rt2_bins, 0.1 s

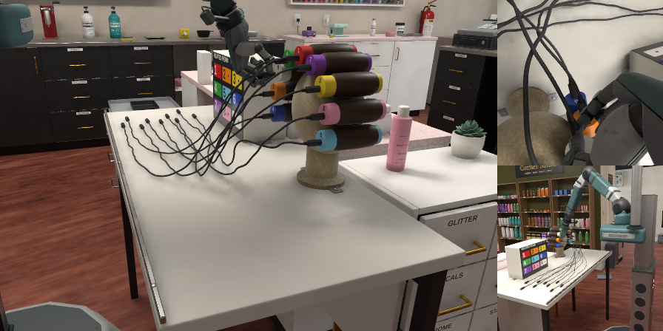R 637 -198 223, 64 -62 -45, 1 59 -81, 2, tips 16 33 107, 19 56 110, 7 45 62. Camera 254 -1036 370, 34 87 -36, 93 -36 2

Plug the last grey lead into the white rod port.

0 129 128 128 128 128 128 255 129 129 128 128 127 127 128 128 129
